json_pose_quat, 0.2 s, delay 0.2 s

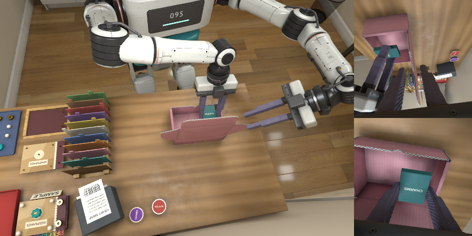R 462 32 106, 30 -7 -95, 22 98 0, 53. L 561 105 213, -19 -72 -67, 97 -22 -3, 30. Base. Camera 709 -229 791, -36 19 -91, 34 94 6
{"right": {"position": [0.462, 0.032, 0.106], "rotation": [0.154, 0.109, 0.982, -0.018], "gripper": 0.053}, "left": {"position": [0.561, 0.105, 0.213], "rotation": [0.243, 0.710, 0.574, -0.327], "gripper": 0.030}, "base": [0.000, 0.000, 0.000]}

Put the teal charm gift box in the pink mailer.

{"right": {"position": [0.463, 0.032, 0.087], "rotation": [0.156, 0.109, 0.982, -0.018], "gripper": 0.051}, "left": {"position": [0.561, 0.106, 0.213]}}
